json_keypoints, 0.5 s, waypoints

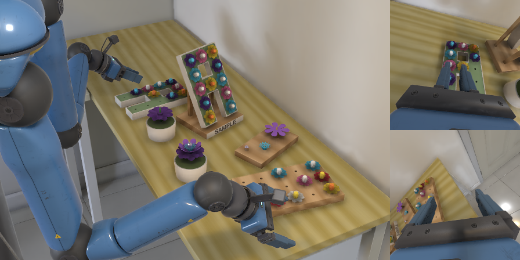R 568 -229 129, 74 18 -65, -11 -92 -38, 94. L 306 579 95, 78 25 -57, 30 -95 0, 25. Base. Camera 252 -1011 922, 13 82 -55, 98 -17 -2
{"right": {"points": [479.5, -250.6, 207.4, 574.3, -176.8, 150.9, 561.6, -281.5, 107.6]}, "left": {"points": [212.8, 548.9, 164.0, 313.2, 557.3, 95.1, 299.8, 599.9, 95.2]}, "base": [0.0, 0.0, 0.000]}

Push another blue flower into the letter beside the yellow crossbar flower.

{"right": {"points": [479.5, -250.8, 207.3, 574.3, -176.9, 150.7, 561.6, -281.6, 107.4]}, "left": {"points": [249.1, 461.1, 246.4, 347.6, 440.2, 177.3, 346.8, 484.9, 177.2]}, "base": [0.1, 0.0, 0.000]}
